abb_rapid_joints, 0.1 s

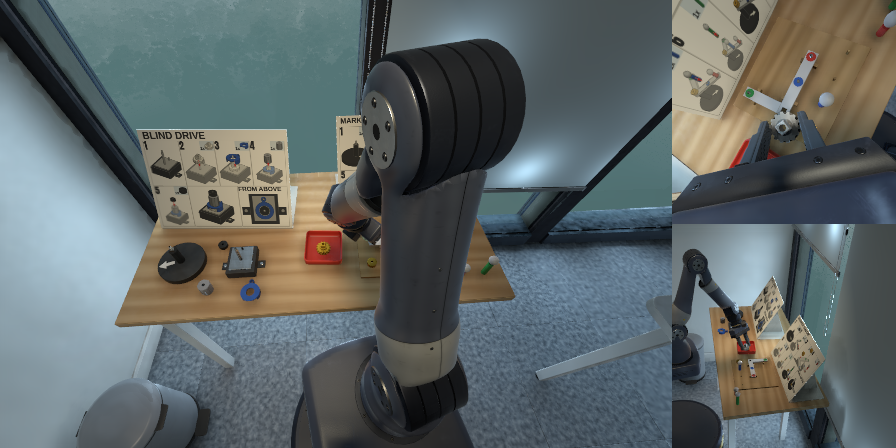R joints -6 25 118 -52 34 -71, 422 -61 117, 26 -42 -87, -86 -51 -1, 41. Torso joints 461. Head -14 52. Camera 14 135 719, 60 -15 -79, -24 -97 0
MoveAbsJ [-6.0,25.1,118.0,-51.7,34.5,-71.5], vmax, fine, tool0;
g_MoveTo 40.5;
Set_torso [460.9];
Set_head [-14.1,52.0];

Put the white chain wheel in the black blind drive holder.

MoveAbsJ [-14.9,25.3,116.7,-49.6,35.7,-71.9], vmax, fine, tool0;
g_MoveTo 31.8;
